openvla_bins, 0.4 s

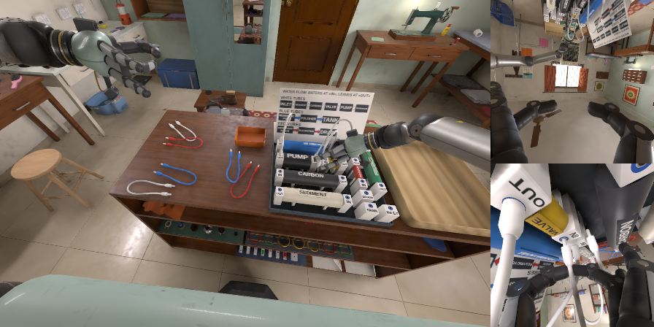R 322 -47 730, -67 19 72, -51 59 -62, 0, tips 0 -12 129, 23 78 145, 0 5 131, -23 77 145. L -189 -226 393, 98 1 21, -13 -76 64, 42, tips 0 31 129, 23 -102 129, 0 -29 131, -23 -102 129. Base. Head 6 50. Camera 1475, 0 -63 -77

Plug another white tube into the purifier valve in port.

132 132 134 106 141 125 0 128 128 128 128 128 128 128 126 127 128 128 128 127 128 128 128 128 128 86 128 128 128 128 128 128 128 128 128 128 128 128 128 128 128 128 128
